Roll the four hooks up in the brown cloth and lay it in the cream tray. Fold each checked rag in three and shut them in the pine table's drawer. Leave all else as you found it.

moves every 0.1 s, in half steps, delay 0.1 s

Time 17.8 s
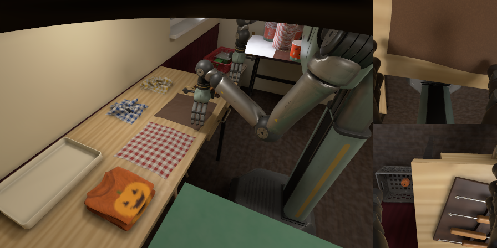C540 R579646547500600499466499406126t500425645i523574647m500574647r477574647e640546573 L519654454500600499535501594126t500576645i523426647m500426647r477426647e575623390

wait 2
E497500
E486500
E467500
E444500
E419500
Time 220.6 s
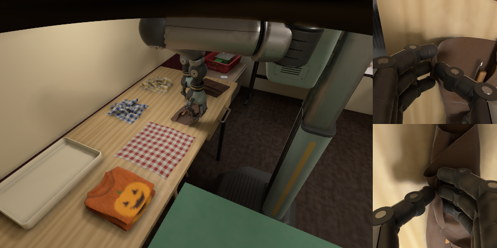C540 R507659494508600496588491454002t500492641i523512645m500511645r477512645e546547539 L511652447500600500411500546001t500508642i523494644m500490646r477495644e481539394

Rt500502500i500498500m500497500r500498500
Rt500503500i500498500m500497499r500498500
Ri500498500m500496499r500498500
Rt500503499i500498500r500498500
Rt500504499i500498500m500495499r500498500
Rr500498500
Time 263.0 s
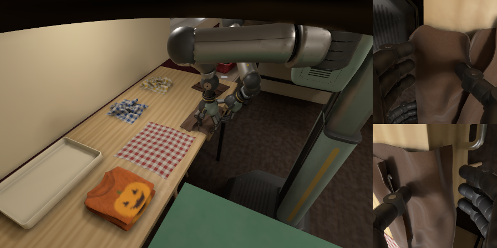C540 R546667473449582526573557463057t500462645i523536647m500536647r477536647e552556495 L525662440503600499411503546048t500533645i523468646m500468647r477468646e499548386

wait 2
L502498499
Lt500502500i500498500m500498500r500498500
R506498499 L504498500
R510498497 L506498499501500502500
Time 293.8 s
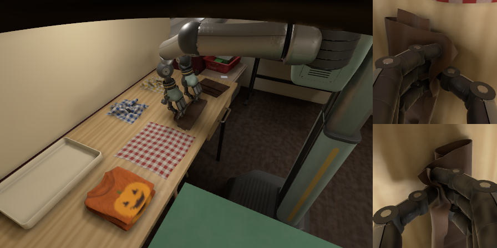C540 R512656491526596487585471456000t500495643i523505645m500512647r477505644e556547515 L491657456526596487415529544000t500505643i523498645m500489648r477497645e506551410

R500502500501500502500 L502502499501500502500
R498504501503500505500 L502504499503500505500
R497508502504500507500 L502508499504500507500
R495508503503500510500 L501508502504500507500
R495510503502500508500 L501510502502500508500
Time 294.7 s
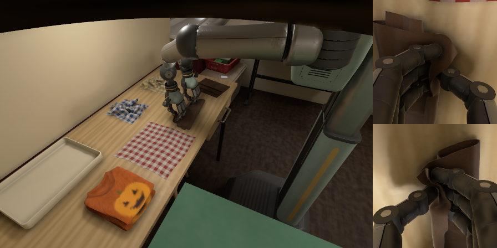C540 R509660493517598491587480455000t500495643i523505645m500512647r477505644e557548517 L490661456518598491413520545000t500505643i523498645m500489648r477497645e505551405

R498500501504500511500t500497501i500504501m500496499r500504502 L497500499506500510500t500502500i500496501m500505498r500496501
R499498503504500511500t500491502i500508502m500501500r500508502 L497496502506500510500t500509502i500490502m500499499r500491502
R498498504506500510500t500493502i500505501m500499499r500505501e503492505 L497496502506500510500t500506502i500494502m500502499r500495502
R497498502506500510500t500490502i500506501m500503500r500506501 L497498502506500510500t500509502i500493501m500498499r500493501e497490490
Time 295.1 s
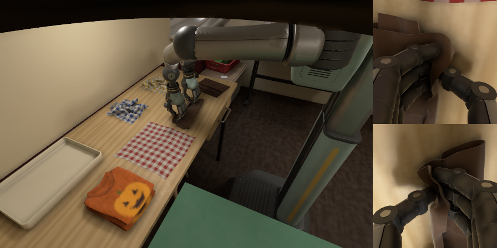C540 R508660493510599494588488454001t500492643i523508646m500511647r477508646e559547520 L489661457510599495412511546000t500507643i523494646m500490647r477494646e503551401

R497498502506500510500t500496501i500502501m500501500r500502501 L498498501506500510500t500504501i500498500m500499500r500498500
R498498501505500513500t500495500i500504500m500504500r500505500 L498498501504500511500t500505500i500495500m500495500r500495500
R498498501504500511500t500499500i500502500m500501500r500502500 L498498501504500511500t500501500i500498500m500498500r500499500
R498496504506500510500t500496500i500505500m500504500r500505500 L498498504506500510500t500504500i500495500m500495500r500495500
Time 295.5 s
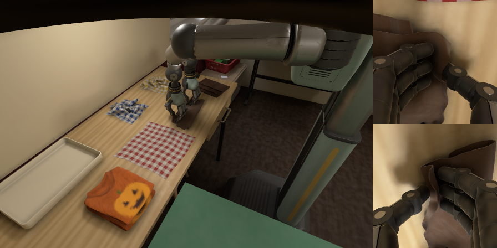C540 R507660494501600499589499454011t500485645i523513647m500514647r477514647e560545523 L487662457501600499411501546009t500514645i523488647m500488647r477488647e502549397

R497498502506500510500t500499500i500502500m500501500r500501500 L497498502506500510500t500501500i500499500m500499500r500498500
R492498502t500495500i500504500m500505500r500504500 L492498502t500505500i500496500m500496500r500495500
R490498506t500498500i500501500m500501500r500501500 L488498507t500502500i500499500m500499500r500499500
R486498508t500495500i500504500m500505500r500504500 L487498510t500505500i500496500m500496500r500496500
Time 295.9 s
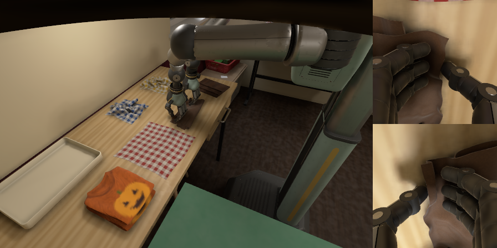C540 R505660494496600502589505454016t500483645i523516647m500516647r477516647e560544523 L486661458495600502411495546013t500516645i523485647m500485647r477485647e501548396

R486498508t500499500i500501500m500501500r500501500 L488498507t500501500i500499500m500499500r500499500
R488498507t500496500i500504500m500504500r500504500 L485498506t500504500i500495500m500495500r500496500
R488498507t500499500i500501500m500501500r500501500 L488498507t500501500i500498500m500498500r500499500
R486498508t500495500i500504500m500504500r500505500 L488498507t500505500i500495500m500495500r500495500
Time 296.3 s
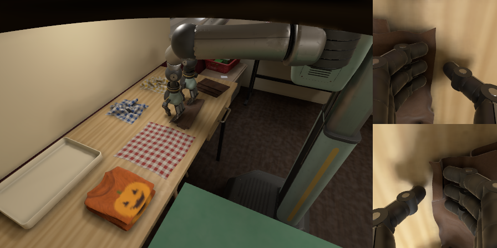C540 R502660496496600502589505454022t500479645i523519647m500519647r477519647e559545522 L482661460495600502411495546019t500519645i523482647m500482647r477482647e502549398

R488498507t500499500i500501500m500501500r500501500 L488498507t500501500i500499500m500499500r500499500
R486500508t500496500i500504500m500504500r500504500 L485498506t500504500i500496500m500496500r500496500
R488500507t500499500i500501500m500501500r500501500 L485498506t500501500i500499500m500499500r500499500
R488498507t500496500i500504500m500504500r500504500 L488498507t500505500i500496500m500496500r500495500
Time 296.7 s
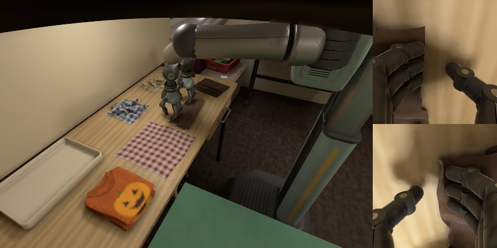C540 R498660498496600502589505454029t500476645i523522647m500523647r477522647e558546519 L478661462495600502411495546027t500523645i523478647m500478647r477479647e503550401

R488498507t500493500i500507500m500507500r500507500 L490498506t500507500i500493500m500493500r500493500
R494498506t500490500i500510500m500510500r500510500 L493498504t500510500i500490500m500490500r500490500
Lt500509500i500491500m500491500r500491500
hold
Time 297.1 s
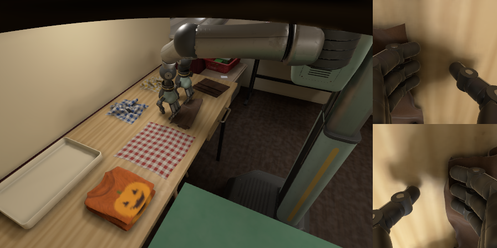C540 R495661499496600502589505454040t500471645i523528647m500529647r477528647e558547518 L476661463495600502411495546038t500528645i523473647m500473647r477473647e503550403

Lr500497500
hold
R502498499
R498498501 L503490498t500503500i500498500m500498500r500498500
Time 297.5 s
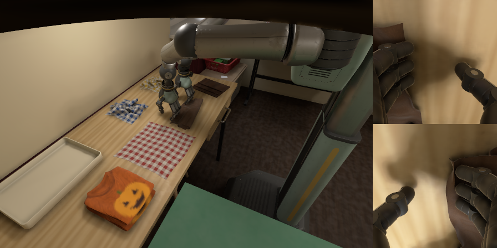C540 R495660500496600502589505454050t500466645i523533647m500533647r477533647e558547518 L476661463495600502411495546049t500534645i523467647m500467647r477467647e503550403

R492496502 L503478498
R490496506 L506464499501500502500t500503500i500497500m500497500r500497500
R488496507 L508456498t500503500i500497500m500497500r500497500
R493492509 L509456495501500502500t500503500
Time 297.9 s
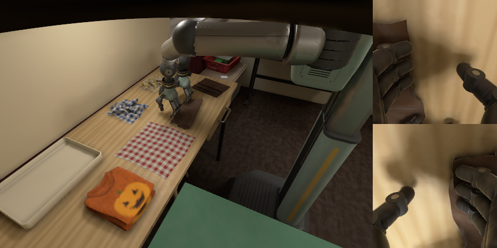C540 R493660501496600502589505454050t500466645i523533647m500533647r477533647e557547516 L477655463495600503411494546054t500537645i523465647m500465647r477465647e502546400

R502484508 L510464497t500504500i500496500m500496500r500496500
R509472511 L511474496501498502500t500503500i500498500m500497500r500497500
R513462513 L515484498502498503500t500504500i500496500m500496500r500496500
R515458514 L518488499502498503500i500498500m500498500r500498500
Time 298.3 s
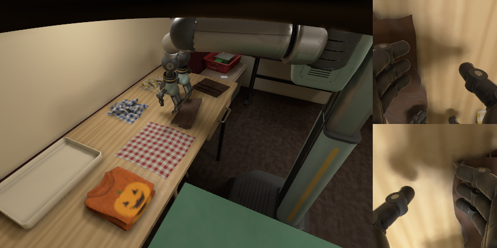C540 R494655503496600502589505454050t500466645i523533647m500533647r477533647e558543520 L479649462493600504411492545061t500540645i523462647m500461647r477461647e501542397

R516456516 L522490498502498503500t500504500i500496500m500496500r500496500
R520462514 L528492500502498503500m500498500r500498500
R524466514 L532494500502498503500t500505500i500495500m500496500r500495500
R532470511501500502500 L535496500502498503500t500503500i500497500r500498500
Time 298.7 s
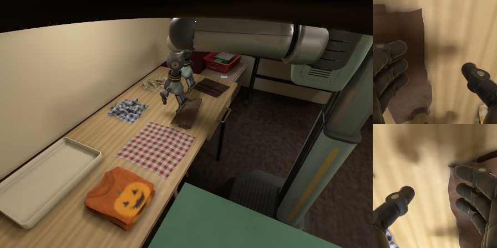C540 R497648506495600502589505454050t500466645i523533647m500533647r477533647e561538525 L483648462490599505411489544066t500543645i523459647m500459647r477459647e501541395

R541470511 L539496503502498503500t500505500i500496500m500495500r500495500
R550472510 L541494503502498503500t500502500i500498500m500497500r500498500
R556472509 L541494503t500505500i500496500m500496500r500495500
R557472506 L540496502502498503500t500503500r500497500
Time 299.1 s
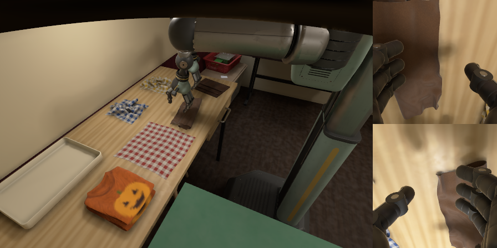C540 R506641508494600503589506454050t500466645i523533647m500533647r477533647e567532533 L491647463488599506410486542074t500547645i523455647m500455647r477455647e501541394

R561474506501500502500 L540496502502498503500t500505500i500495500m500496500r500495500
R563476505 L540496502502498503500t500503500i500497500r500498500
R562478503 L539496503502498503500t500504500i500496500m500496500r500496500e503498512
R558478503 L534496503502498503500t500502500i500498500m500498500r500498500e503498512
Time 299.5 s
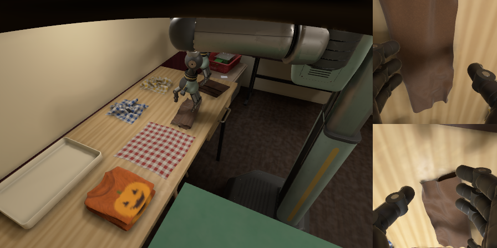C540 R519636510493600504589508454050t500466645i523533647m500533647r477533647e575527542 L500646464485599508410483541082t500551645i523451647m500451647r477451647e501541394

R555480502500500500500e519492512 L532496502502498503500t500505500i500496500m500496500r500496500e503500510
R548482502e532488523 L529498502502498503500t500502500i500498500m500498500r500498500e501502509
R541484503 L526498501t500505500i500495500m500495500r500495500
R529488502500500500500 L518496499501500502500
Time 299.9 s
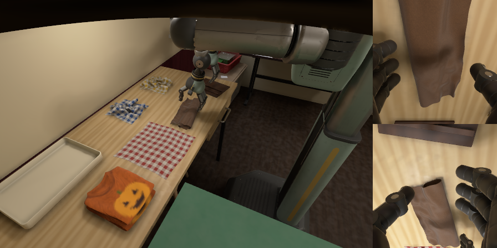C540 R530632511492600504589508454050t500466645i523533647m500533647r477533647e583524548 L506646465482598509410480539088t500554645i523448647m500448647r477448647e501541396

hold
R503498498500500500500
R501498497
hold
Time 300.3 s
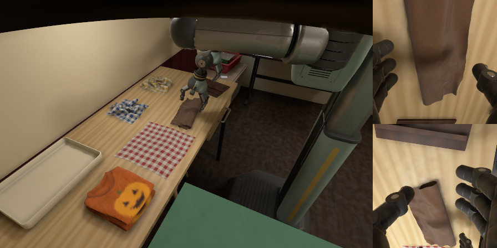C540 R532631511492600504589509454050t500466645i523533647m500533647r477533647e586523550 L507646465482598509410480539094t500557645i523445647m500445647r477445647e501541397

hold
hold
R500496496
hold
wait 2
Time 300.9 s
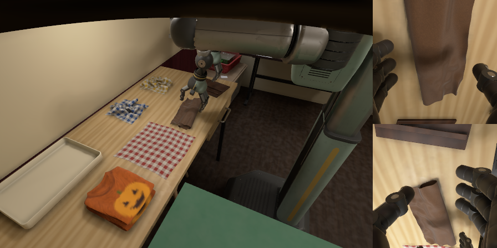C540 R532631510492600504589509454050t500466645i523533647m500533647r477533647e586523550 L507646465482598509410480539094t500557645i523444647m500445647r477445647e501541397

L502506499500496496500t500498500
L503512501497494490500t500494500i500501500m500501500r500501500
L503516501495492487500t500497500
L503518501495494487500t500497500i500504500m500504500r500504500
